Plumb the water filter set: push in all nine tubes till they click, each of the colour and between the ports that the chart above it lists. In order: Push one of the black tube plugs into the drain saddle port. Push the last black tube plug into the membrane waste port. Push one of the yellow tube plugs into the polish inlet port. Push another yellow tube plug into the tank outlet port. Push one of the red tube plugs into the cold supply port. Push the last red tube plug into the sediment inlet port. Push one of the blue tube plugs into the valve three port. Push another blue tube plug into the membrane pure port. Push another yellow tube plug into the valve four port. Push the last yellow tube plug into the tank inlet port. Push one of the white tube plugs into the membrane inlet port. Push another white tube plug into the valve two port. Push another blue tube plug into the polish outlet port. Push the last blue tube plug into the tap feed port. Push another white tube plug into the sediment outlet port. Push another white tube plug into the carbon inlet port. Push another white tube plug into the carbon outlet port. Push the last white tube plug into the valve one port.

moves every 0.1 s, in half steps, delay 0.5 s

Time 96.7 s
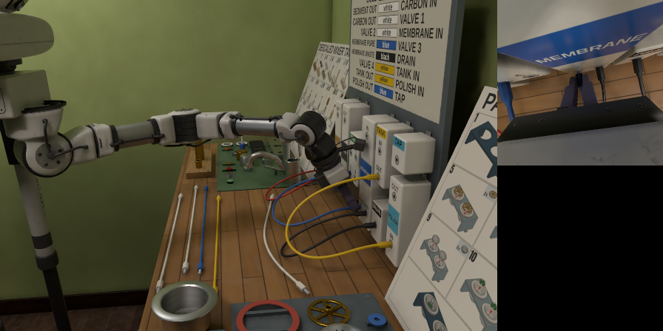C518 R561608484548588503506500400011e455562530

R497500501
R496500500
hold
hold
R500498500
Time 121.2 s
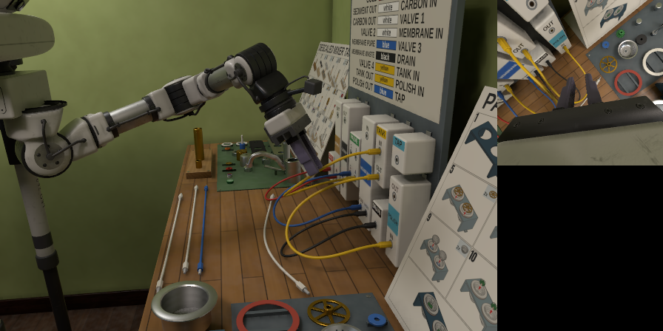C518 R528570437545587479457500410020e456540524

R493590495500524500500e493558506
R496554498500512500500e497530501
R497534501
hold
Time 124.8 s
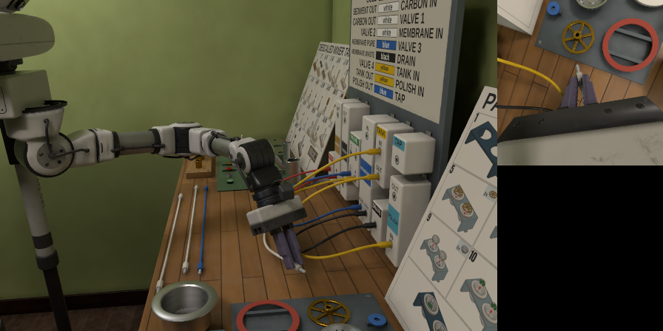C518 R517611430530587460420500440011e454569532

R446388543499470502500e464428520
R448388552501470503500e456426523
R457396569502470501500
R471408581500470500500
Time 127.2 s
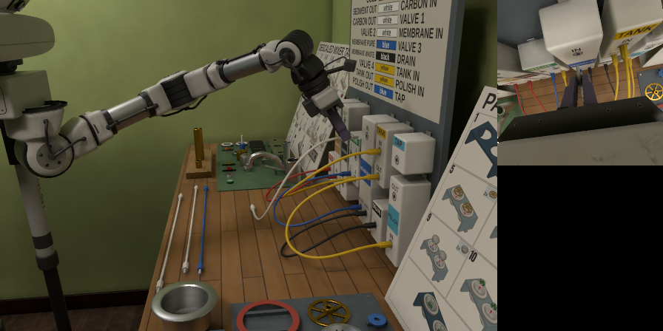C518 R554563481550587503506500400011e452537528

R506496496
R514494493
R516494493
R516498498
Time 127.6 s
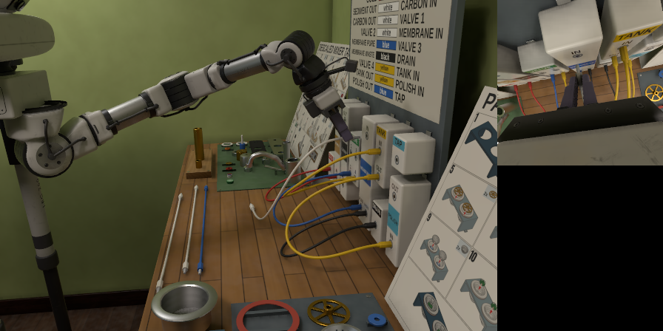C518 R554563481550586503506500400011e453538528

R519498501
R521500502
hold
R506500500
hold
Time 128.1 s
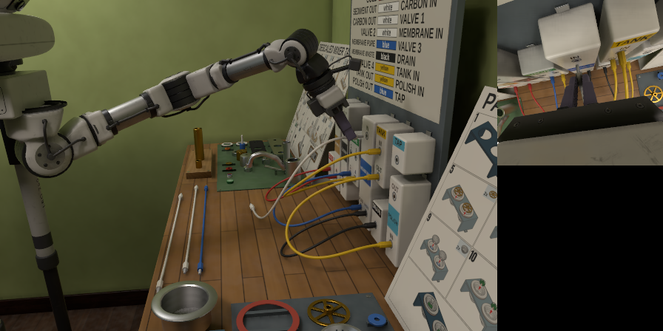C518 R556562480550587503506500400011e454537526

hold
R510500502
R519500501
R523500503
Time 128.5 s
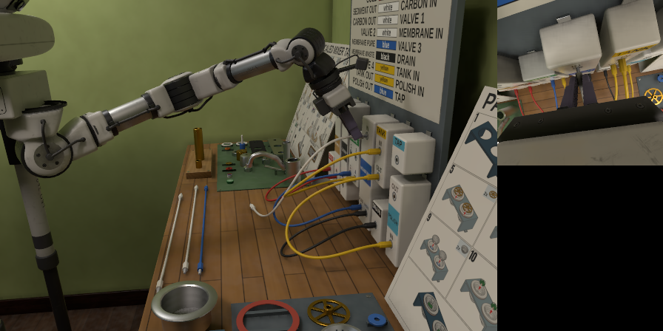C518 R559562480550587503506500400011e456538523

R523500501
R521500502
hold
hold
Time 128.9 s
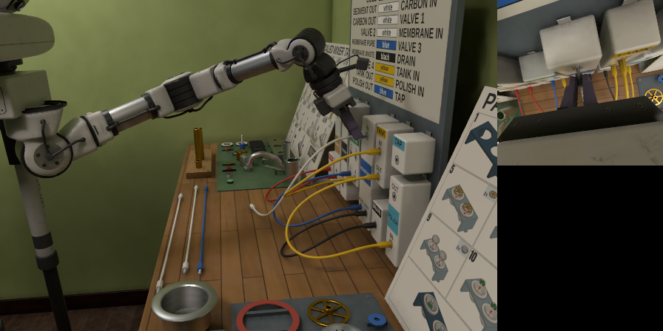C518 R560562480550587503506500400011e456538522

R506500500
R496500500
R494500500
hold
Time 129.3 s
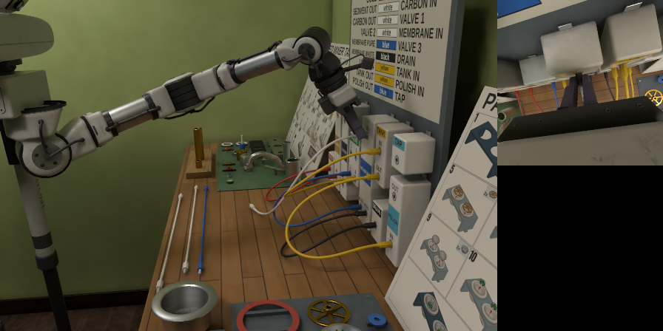C518 R562562480548588503506501400011e458538519

hold
R498498499500500500500
hold
hold
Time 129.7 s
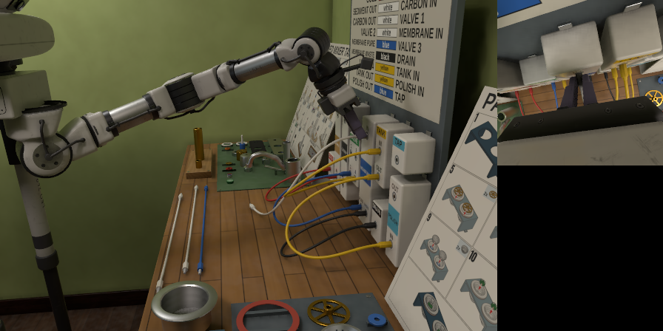C518 R562562480550587504506501400011e457538521

hold
R500500500
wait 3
R500500500500500500510
R500500500500500500509
hold
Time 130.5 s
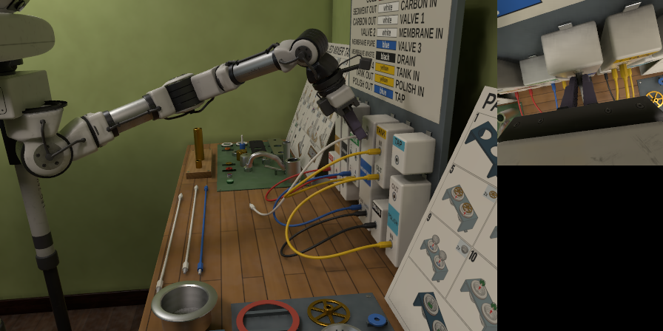C518 R562562480551586503506500400011e457538522

hold
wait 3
R487492501
R464480503499500502500
R436480513499492502500
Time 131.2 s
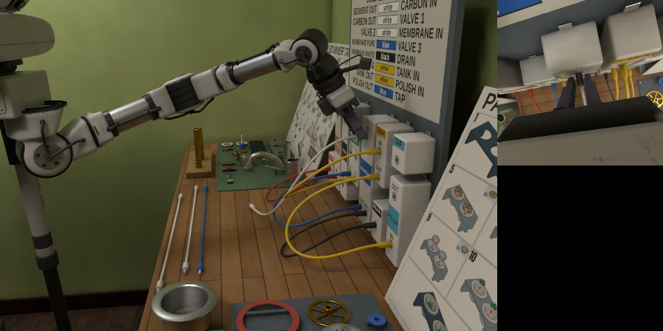C518 R562562480551586503506500400020e457538522

R415492528499482502500e453486563
R407516544500466500500e446488569
R406536557499448502500e447490561
R415550561499438502500
R426556561501436503500
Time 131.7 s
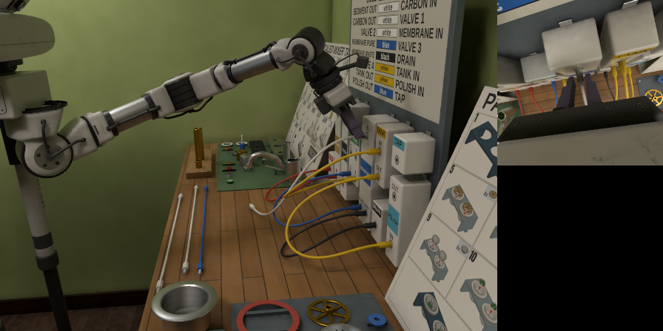C518 R559560480550586503506500400020e456538524

R434558557501436503500
R438556557499434502500e484506519
R441556556499434502500e487508516
R443554557499434502500e490512513
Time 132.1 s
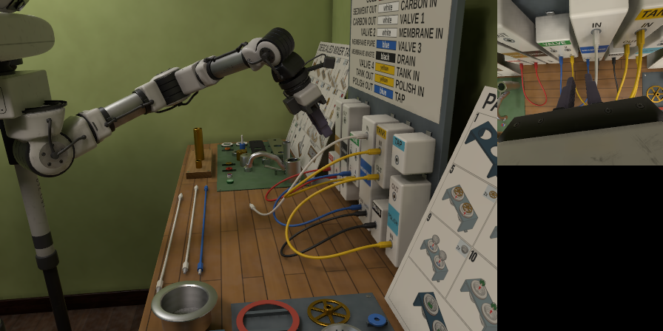C518 R541562488549586514528500404020e445535537

R443556555499436502500e487498510
R443558555499436502500e483488510
R443560557502436501500e485492509
R445564555500436500500e485494509
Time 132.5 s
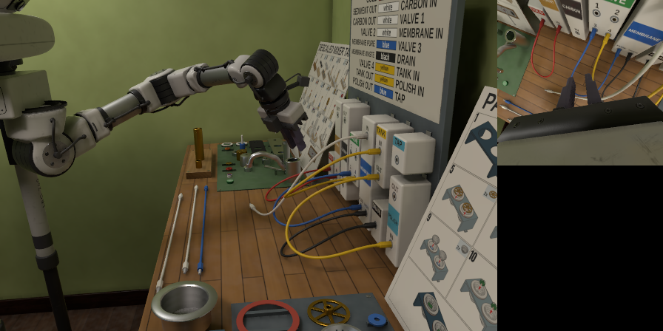C518 R526573500537586534567500426020e440537542

R444572557500434500500e486506514
R444578557500436500500e486518518
R452582550499446502500e490514513
R466576536500462500500e494512509
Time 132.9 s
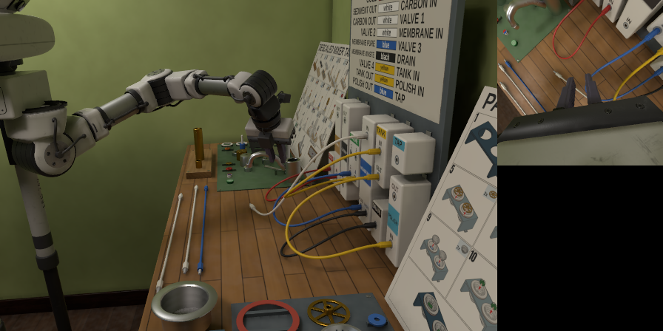C518 R515585511518587546593500464020e437536545

R481556520500478500500e500514504
R491534507
R499514502500498500500
R500504500
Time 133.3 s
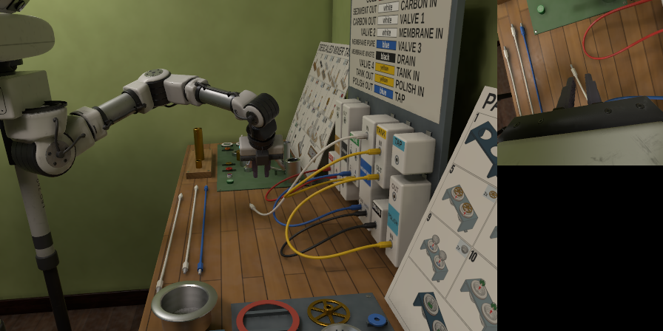C518 R503599523495586550600500509020e434538548

hold
hold
hold
R499516502
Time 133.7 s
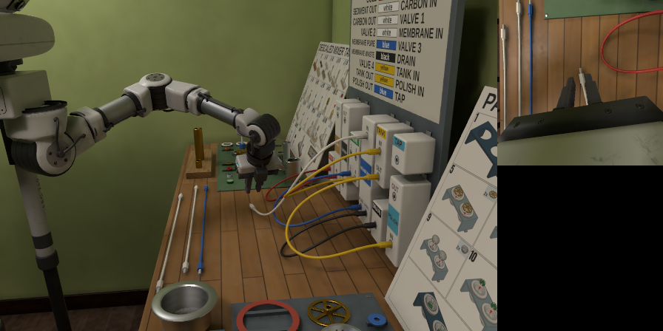C518 R498611528485586548596501528020e433540550

R498534504
R497550503
R498556504
R499548502e506522500
R500534500
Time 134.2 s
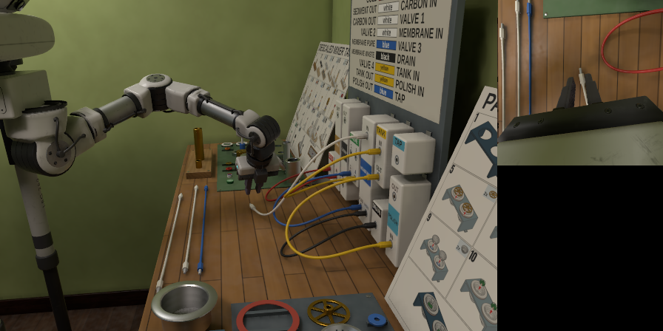C518 R498612528486586548596501528020e433541550

R498516499
R500506500
R500504500
R500504500500500500480
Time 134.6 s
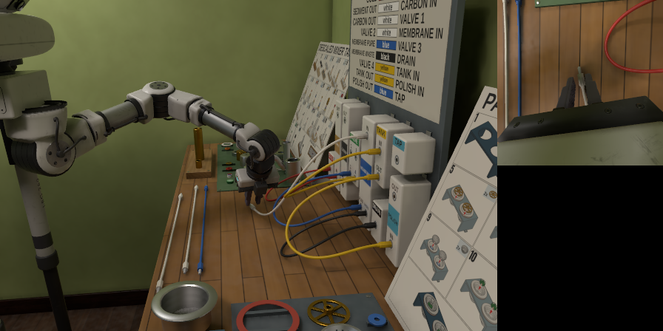C518 R498622529485586548596501528020e434546550

hold
hold
hold
hold
hold
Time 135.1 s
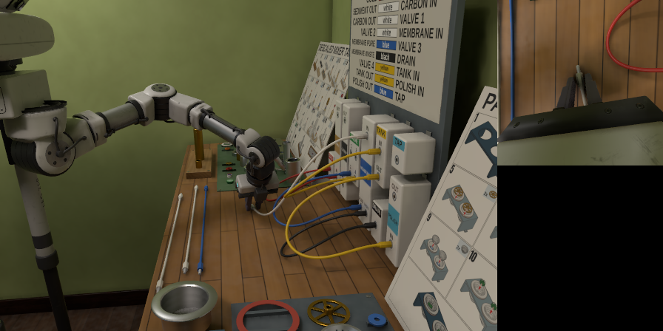C518 R498625529486586548596500528019e435548550

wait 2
R503484497497504501500
R510460491497510501500
R523436481500528500500e497458492
R532426470503546499500e499450487
R541428463503558499500e499452487
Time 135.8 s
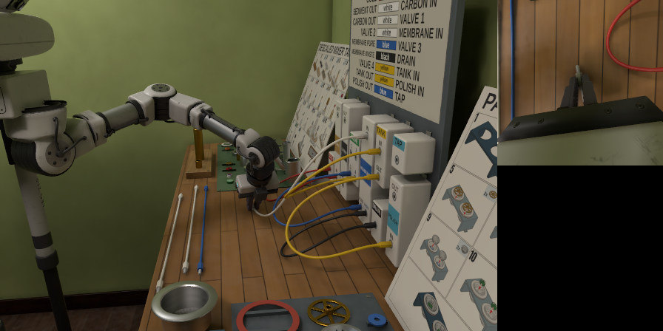C518 R498625529486586549596500528011e435548550

R544436462502560501500e496460490
R545442464502562501500e495466491
R547448465503562499500e491472496
R547452465503560499500e491484501
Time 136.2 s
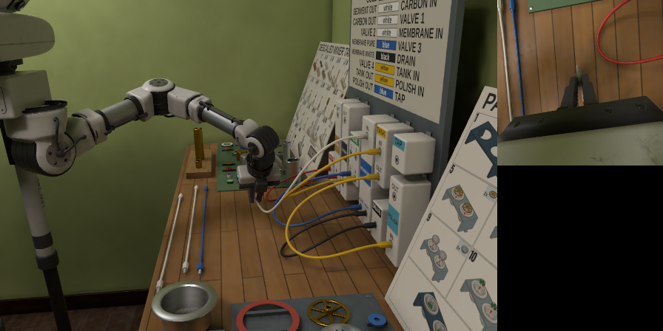C518 R501616526492587550599501514011e435544550

R549456464503560499500e494512510
R549458464501562498500e493518512
R551460465501562498500e492508510
R555460466502562496500e493500506
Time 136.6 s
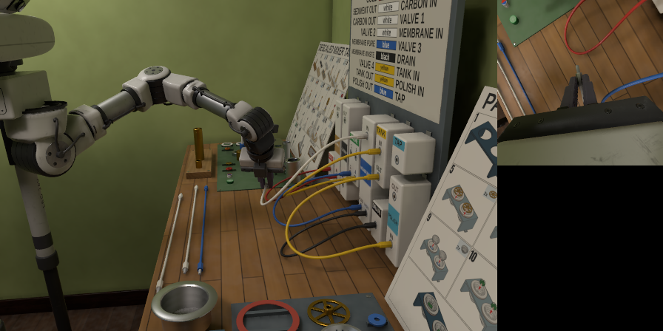C518 R510603518514586549596501471011e434535547

R557462467502560496500e497502503
R561464466501560498500e501508503
R567464467501562498500e510514497
R578466467499562497500e521520491
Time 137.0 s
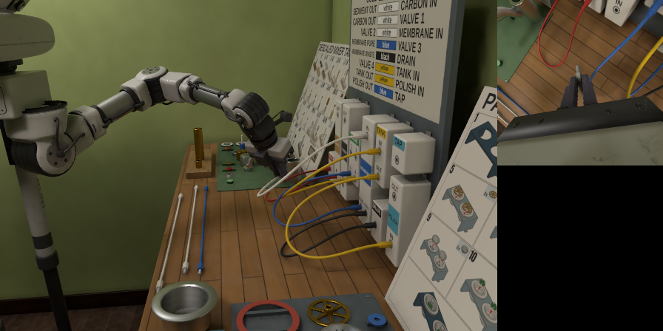C518 R520594511534585540575501434011e433535548

R584472469499558497500e530526484
R583482477501540498500e541524473
R572492486501518498500e541514467
R548498494
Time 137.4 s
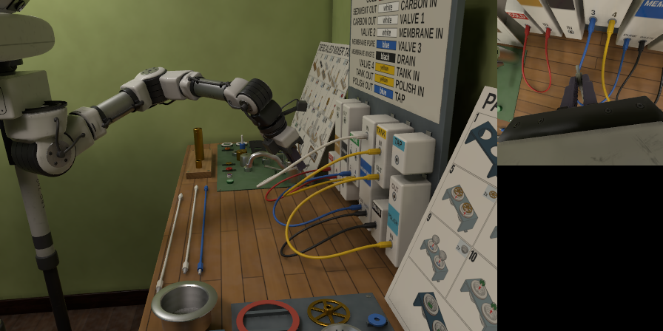C518 R532586504549584522540501408011e432536549

R524500499
hold
hold
R500500500500502500500
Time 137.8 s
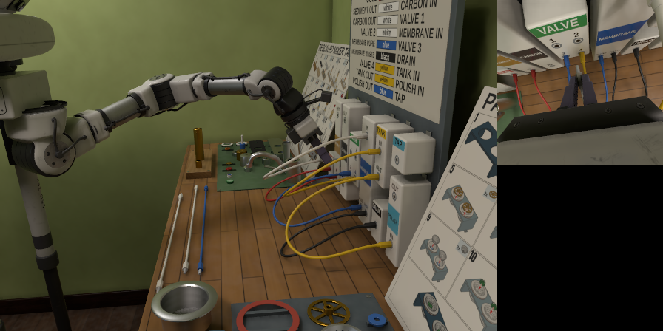C518 R548582499554584504507500400011e438540545

hold
R500500500500500500500
hold
hold
hold
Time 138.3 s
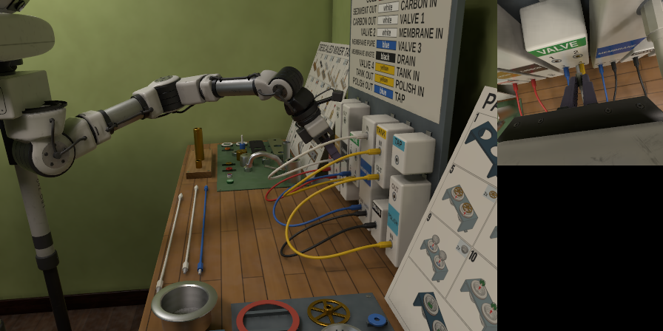C518 R553581498555584504507500400011e443541542

R506494496
R513490494
R515492495
R515496500
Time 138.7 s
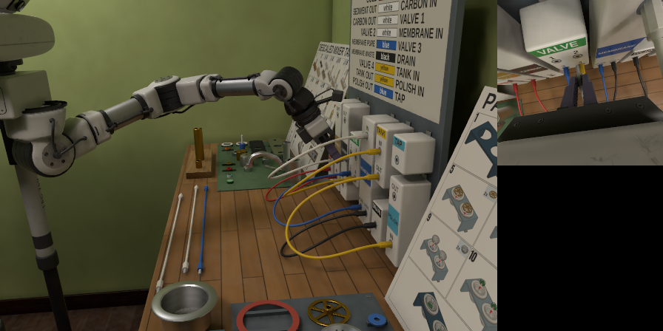C518 R553581498555584503506500400011e443541542

R519498501
R521500502
R514500502
R508498501
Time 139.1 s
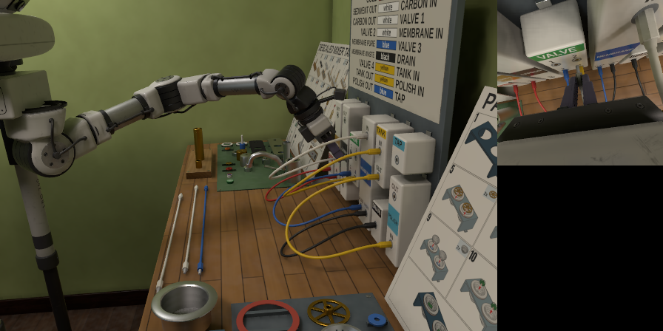C518 R555580498555584503506500400011e444541540

hold
hold
R510498502
R516498502
